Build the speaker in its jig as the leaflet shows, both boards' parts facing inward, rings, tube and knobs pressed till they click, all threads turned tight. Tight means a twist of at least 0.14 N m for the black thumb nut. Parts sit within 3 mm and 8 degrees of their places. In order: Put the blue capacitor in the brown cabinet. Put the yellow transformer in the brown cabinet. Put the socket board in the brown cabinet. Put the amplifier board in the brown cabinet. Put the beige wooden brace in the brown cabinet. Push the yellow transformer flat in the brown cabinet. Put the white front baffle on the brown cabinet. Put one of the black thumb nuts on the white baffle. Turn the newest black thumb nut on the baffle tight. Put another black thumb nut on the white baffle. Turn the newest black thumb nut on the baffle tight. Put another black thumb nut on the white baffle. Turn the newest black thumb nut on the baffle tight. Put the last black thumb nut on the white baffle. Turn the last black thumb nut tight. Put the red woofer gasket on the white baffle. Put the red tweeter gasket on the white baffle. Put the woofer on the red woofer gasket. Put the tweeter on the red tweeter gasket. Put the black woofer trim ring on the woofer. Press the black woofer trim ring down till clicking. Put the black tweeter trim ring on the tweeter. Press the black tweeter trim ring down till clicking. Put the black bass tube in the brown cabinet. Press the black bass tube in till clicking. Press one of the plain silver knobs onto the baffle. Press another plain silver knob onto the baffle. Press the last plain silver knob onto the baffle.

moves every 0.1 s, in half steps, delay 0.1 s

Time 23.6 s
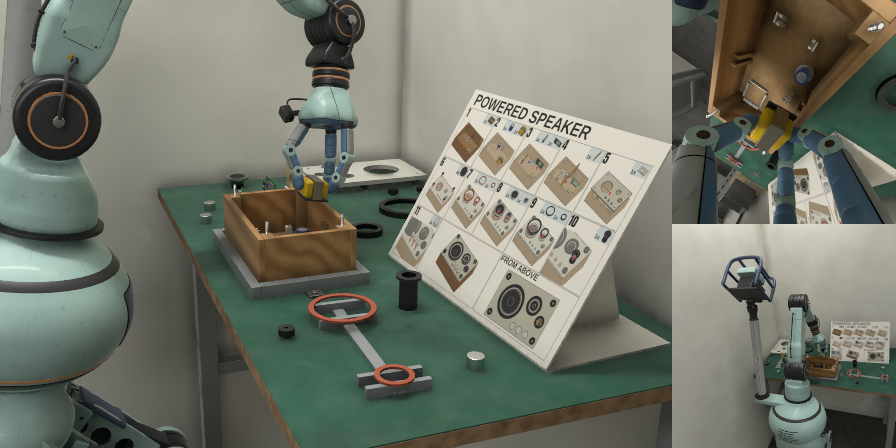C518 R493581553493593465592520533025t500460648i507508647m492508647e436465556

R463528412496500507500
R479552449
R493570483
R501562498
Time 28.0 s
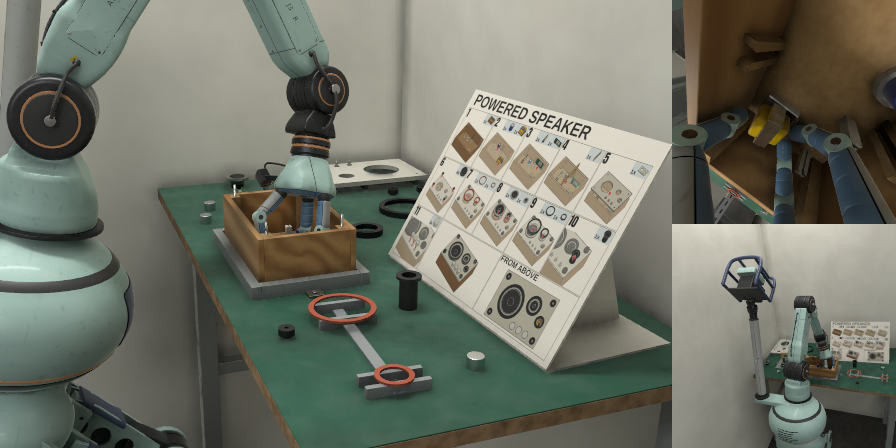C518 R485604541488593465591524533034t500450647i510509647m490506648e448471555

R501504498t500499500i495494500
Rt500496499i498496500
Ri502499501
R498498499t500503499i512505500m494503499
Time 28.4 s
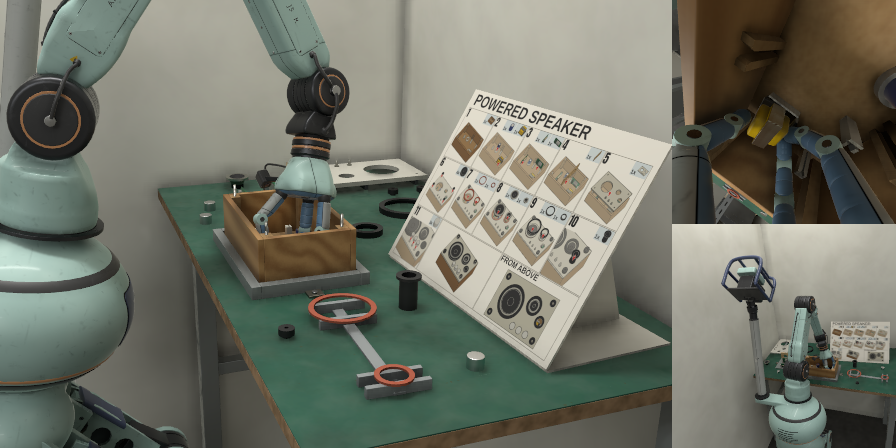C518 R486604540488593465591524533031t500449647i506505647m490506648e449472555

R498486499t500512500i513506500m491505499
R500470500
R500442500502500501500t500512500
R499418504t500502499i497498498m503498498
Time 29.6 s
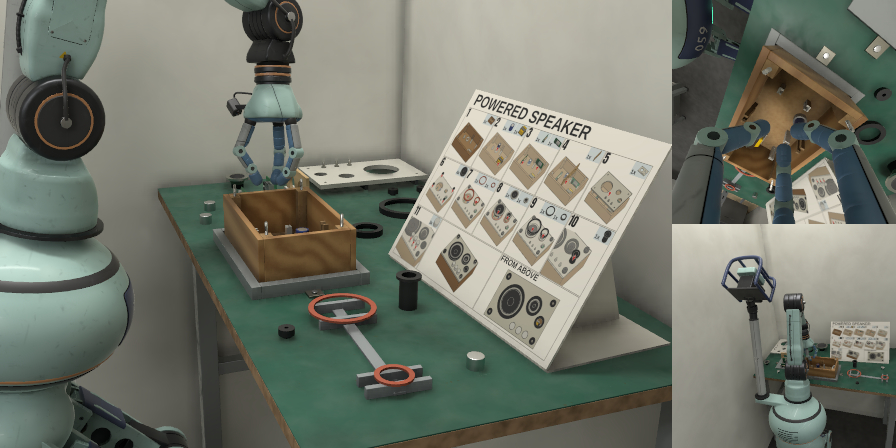C518 R474582575502598480593506536019t500475644i512507644m488507644e422460553

R458504615523500487500t500500502
R458506617521500488500t500502500
R460512617521500488500
R460518617521500488500
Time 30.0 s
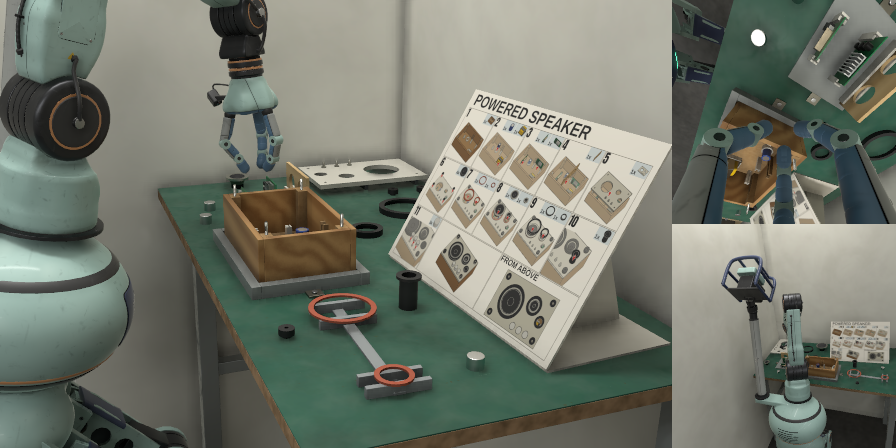C518 R465583603514599496593489535028t500477646i519511647m481511647e420460556

R462530605518500489500
R466544590515500492500
R478546560512500495500
R489540528508500496500
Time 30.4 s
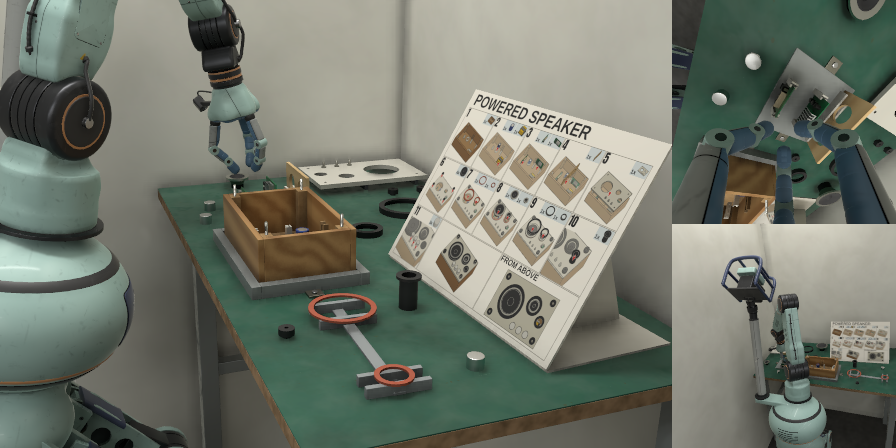C518 R458591623520598506592479534028t500478646i519511647m481511647e424463567

R496524507
R499510502
R500504500502498501500
R500502500
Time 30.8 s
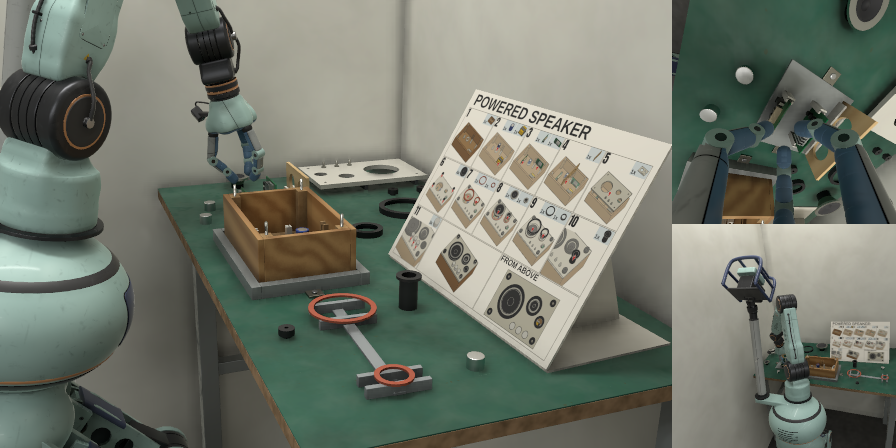C518 R458594624521597507592478533028t500478646i519511647m481511647e425464570

hold
hold
Rt500492500i496498500m504498500
hold
hold
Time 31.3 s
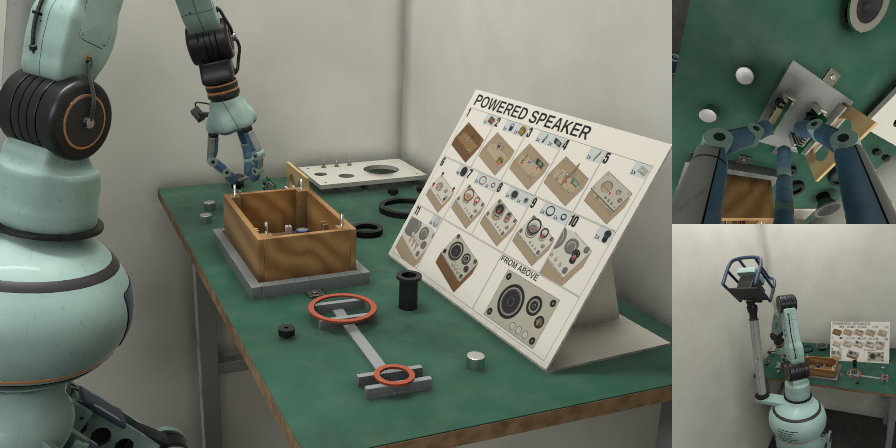C518 R458594624521597508591478534028t500474646i518510647m482510647e425464569

hold
hold
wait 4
R501510503
R503522503502502501500
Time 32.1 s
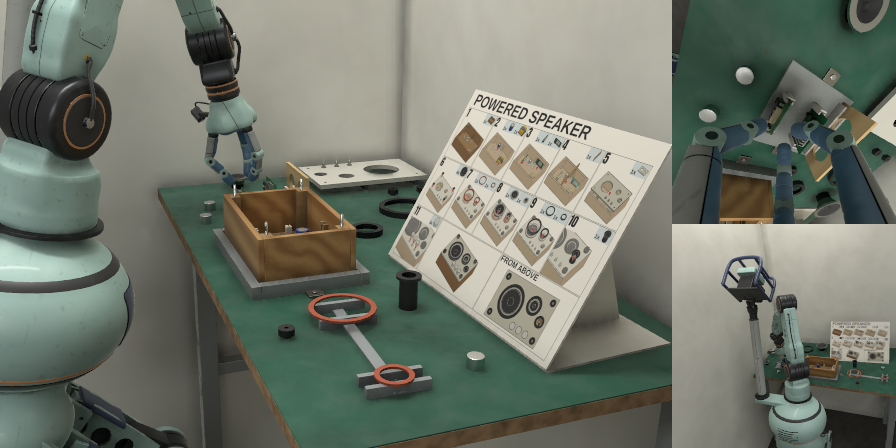C518 R458594624521597508591478534027t500470646i515509647m485509647e426464570

R503538503
R501548503503500499500
R501542503
R500528500
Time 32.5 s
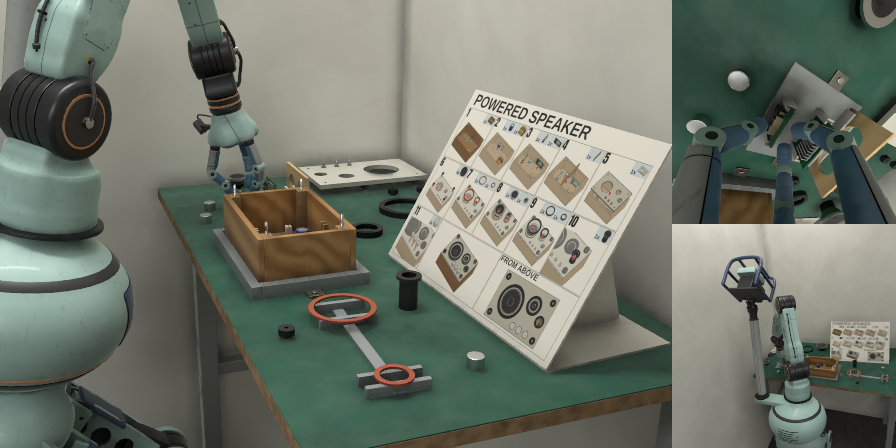C518 R458602624521597509592477533027t500470646i515509647m485509647e429467575

R500514500
hold
R500500500
hold
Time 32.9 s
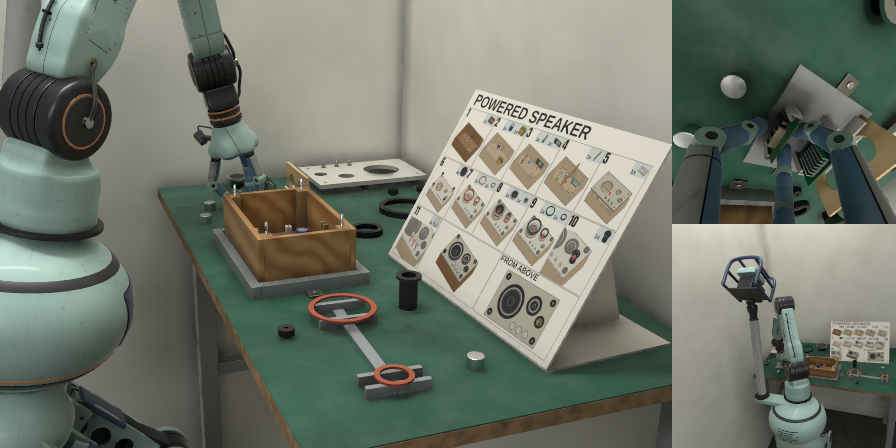C518 R458606624521597509592477533027t500470646i515509647m485509647e431469578

hold
Rt500506502i495497500m505497500
hold
Rt500506502
Rt500508501i495497500m505497500
Rt500510499
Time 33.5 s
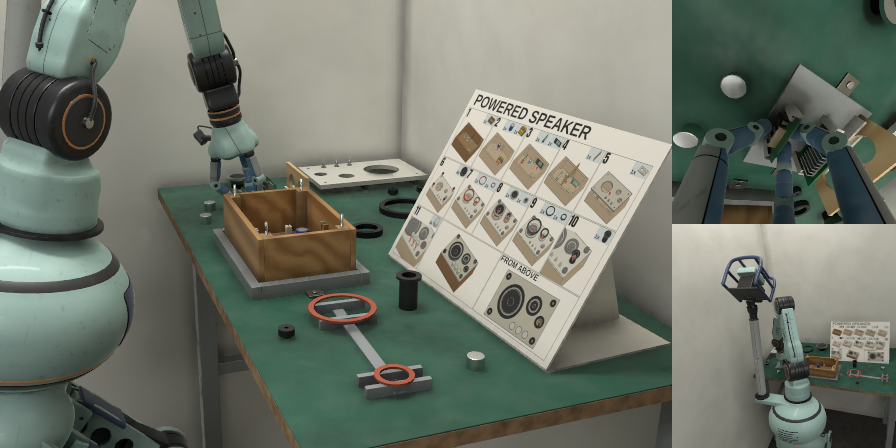C518 R458606624521597509592477533017t500476649i511506647m489506647e431469578

Rt500511498
Rt500513497
Rt500513496i498499499m501499499
Rt500514496i497497499m502498499
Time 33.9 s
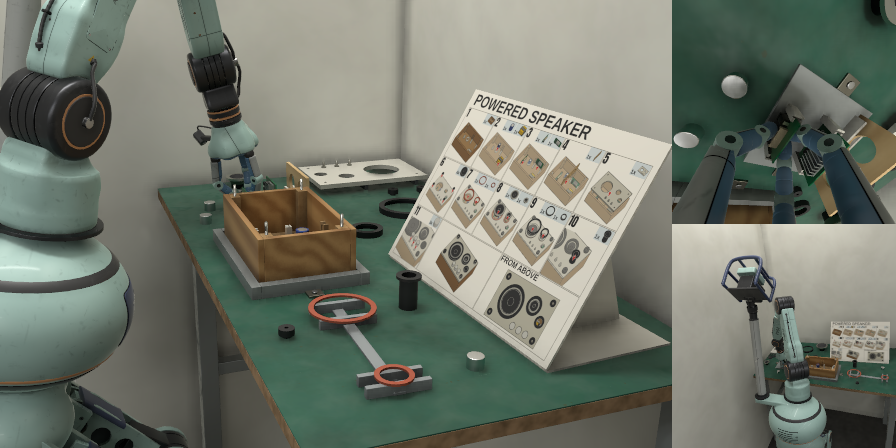C518 R458606624521597509592477533008t500483649i508505647m492505647e430469578

Rt500515494i496496498m503496498
Ri495494497m504494497
Ri495492496m505493497
Ri494491495m505491496
hold
R504498501
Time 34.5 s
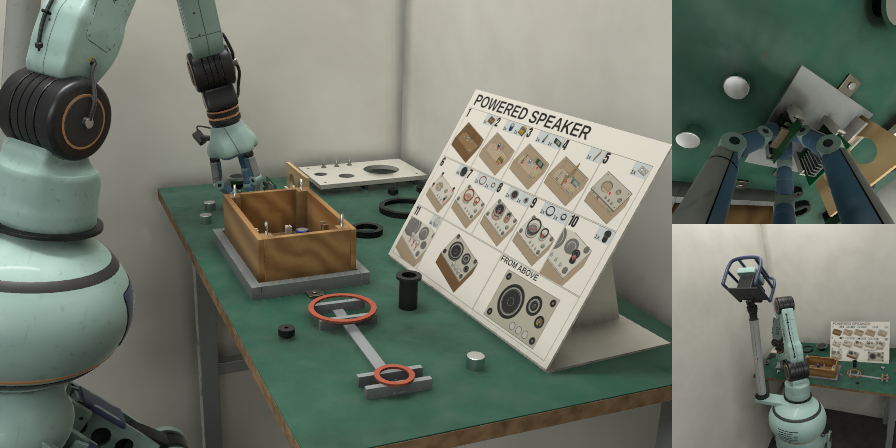C518 R458606624521597509592477533006t500485649i507505647m493505647e430469578

R504486501
R504466501
R504434501498496499500
R505408497498488499500
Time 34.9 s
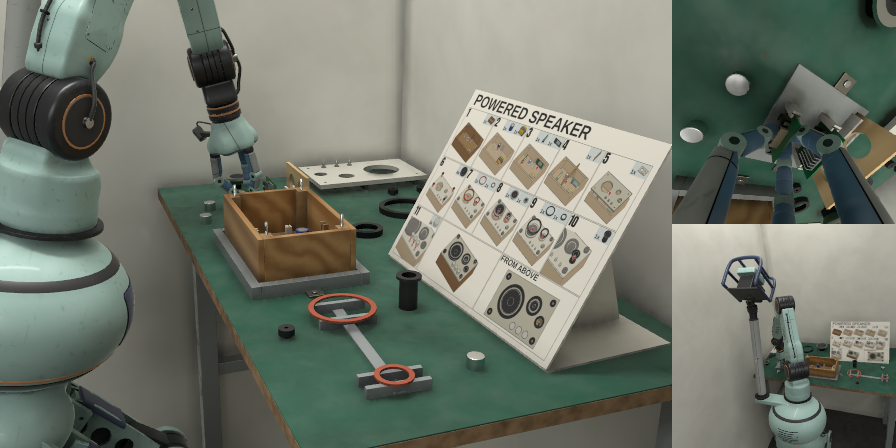C518 R458601624521597509591477534006t500485649i507505647m493505647e427466572

R508404482495472503500i500499500m501499500
R512414462492458504500m501499499
R519436443492448506500i500497499
R524460428492444506500i499493498m501494497
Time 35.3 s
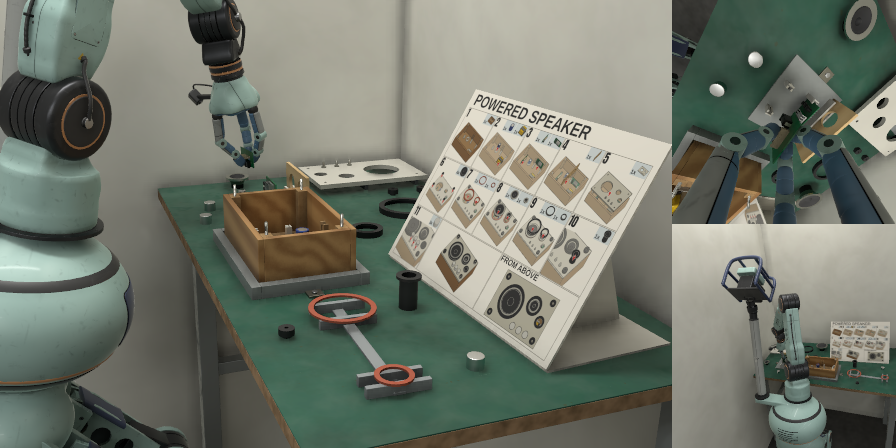C518 R460581619517598510581480555007t500487649i508508648m493508648e419459555

R526478420492440504500i498490496m502490496
R527488416492438504500i497488495m503488495
R527496418495440503500
R527502416495438503500
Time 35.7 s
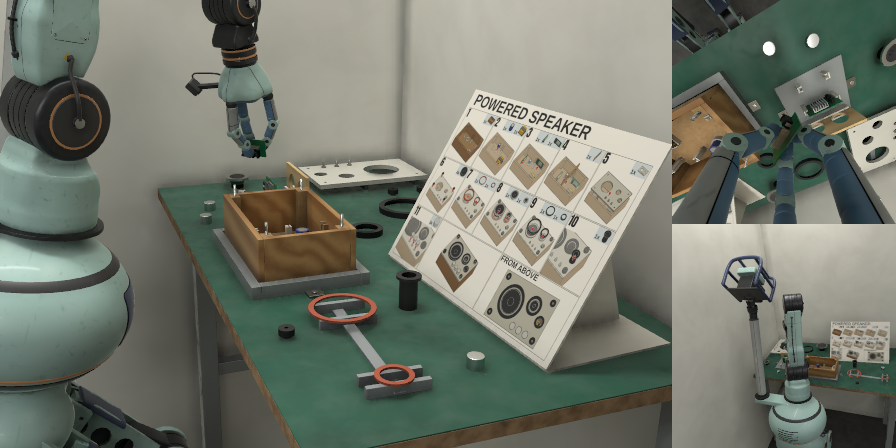C518 R465577601509599511549486586005t500486649i507506646m493506646e413457547

R527510418495438503500
R527518418497438503500
R525534422499440502500
R525550430499444502500
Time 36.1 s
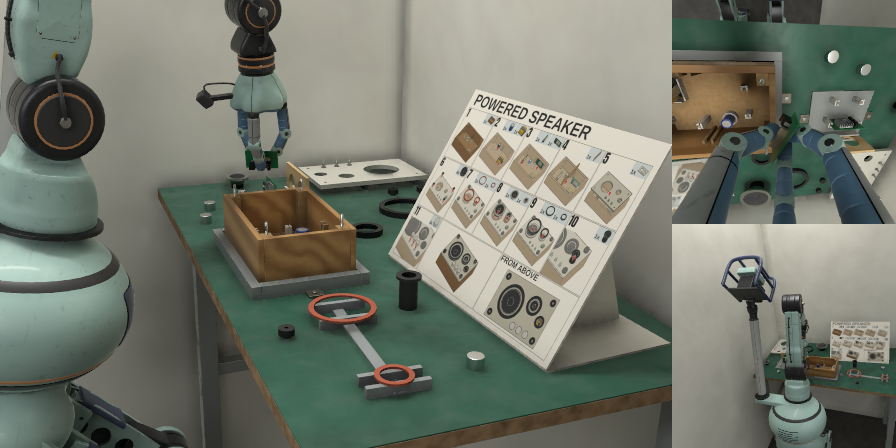C518 R471579584501599513506487599005t500486649i507505646m493505646e414458548

R519564449499450502500
R510570470500458500500
R503556484498472499500
R500536494498484499500
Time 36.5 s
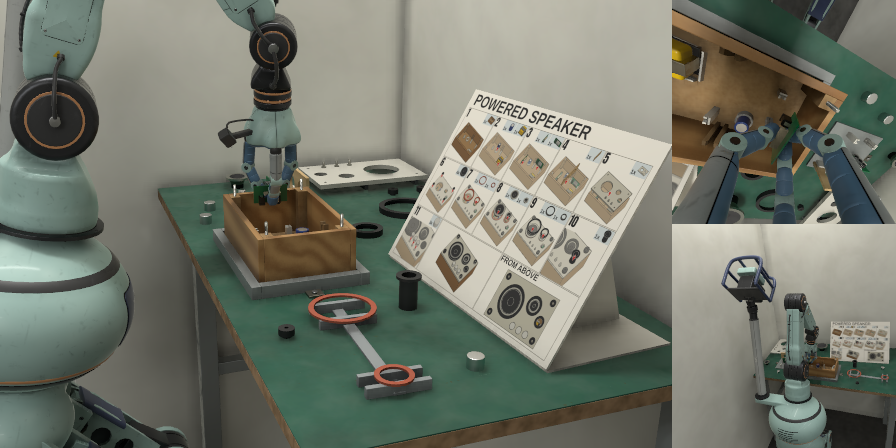C518 R474593574495599513472486595005t500486649i507505646m493505646e428461552

R501518498500492500500
R500508500
R500502500
hold
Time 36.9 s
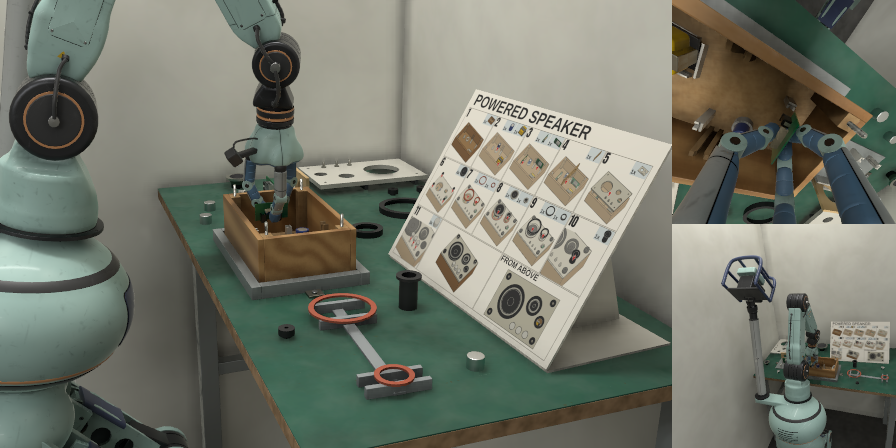C518 R474596574494599513467486593005t500486649i507505646m493505646e430462553

hold
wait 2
R500500500495500503500
R501500503487500506500
R503500503482500511500
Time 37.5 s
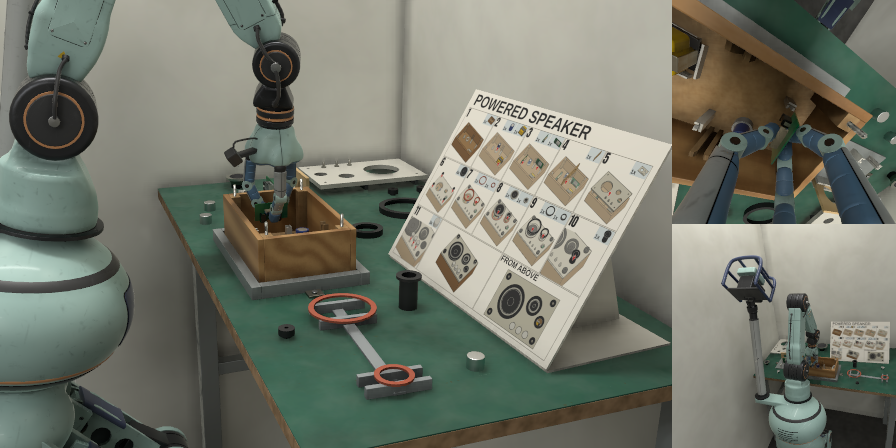C518 R474596574493599510467488594005t500486649i507505646m493505646e431463554

R503500503479500512500
R504504501484500510500
R502508501
R500512500
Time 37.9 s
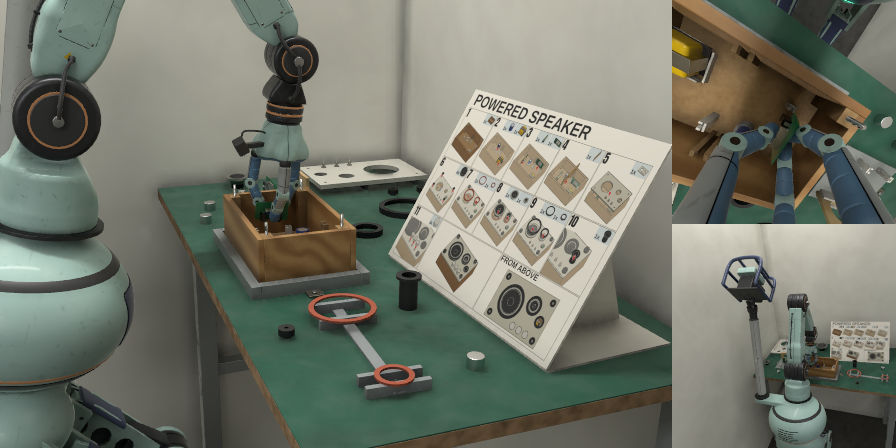C518 R474597574486599498468497595005t500486649i507505646m493505646e435465557

R500512500
R500510500
R500510500
R500512500
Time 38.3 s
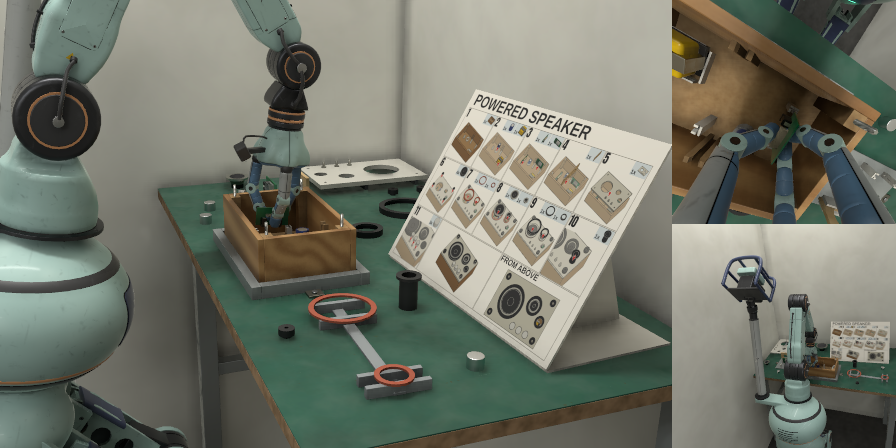C518 R474599574486599498468497595005t500486649i507505646m493505646e437466557

R500510500501500498500
R500506500502500494500
R498504499504500487500
R496506499507500479500
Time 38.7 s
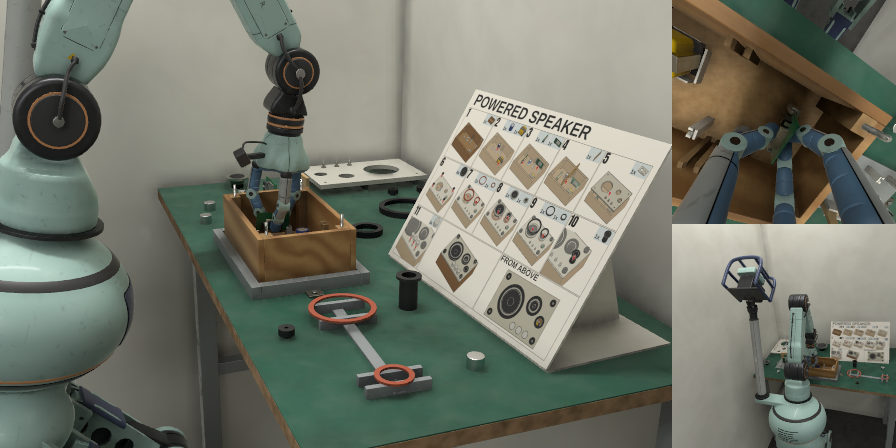C518 R474601574489599499468497595005t500486649i507505646m493505646e437465557

R494510498505500485500
R496510499
R500512500
R500512500
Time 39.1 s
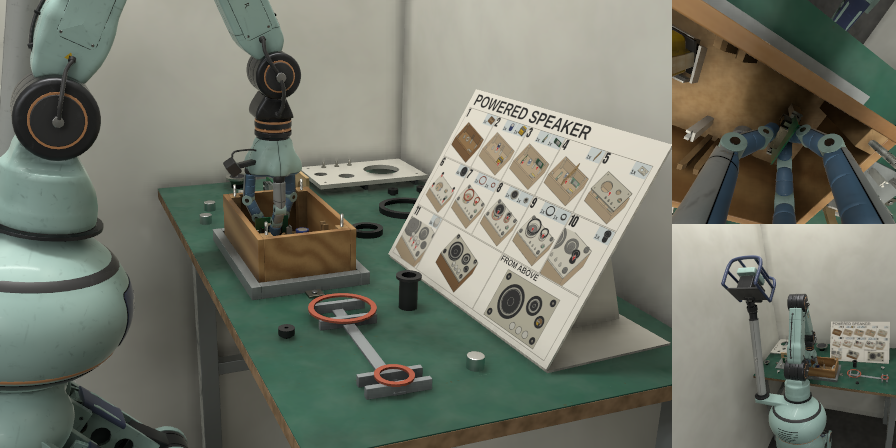C518 R474603574497600502467498594005t500486649i507505646m493505646e435465557

R500510500
R500508500
R500506500
hold
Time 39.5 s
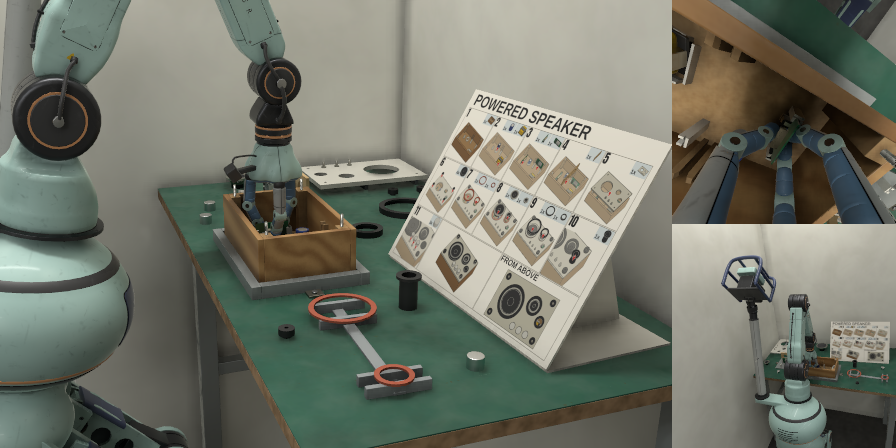C518 R474605574497600502467498594005t500486649i507505646m493505646e437466558

hold
Rt500510495i501500500m499500500
Rt500494499i505503500m495503500
hold
